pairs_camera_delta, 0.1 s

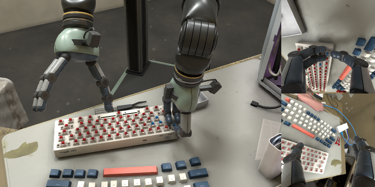R -126 21 609, -1 100 -6, -79 -5 -62, 126, tips 0 -75 145, 12 74 147, -12 74 147. L 80 79 732, -10 73 67, 21 68 -71, 9, tips 0 14 130, 12 -12 132, -12 -10 130. Camera 576, -2 -75 -66

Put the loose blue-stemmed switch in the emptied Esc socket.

R: position x=+0 y=+0 z=+0 thumb thumb_x=+0 thumb_y=-1 thumb_z=+0 index index_x=+0 index_y=+0 index_z=+0 middle middle_x=+0 middle_y=+0 middle_z=+0 | L: position x=+0 y=-3 z=-2 thumb thumb_x=+0 thumb_y=+0 thumb_z=+0 index index_x=+0 index_y=+0 index_z=+0 middle middle_x=+0 middle_y=+0 middle_z=+0
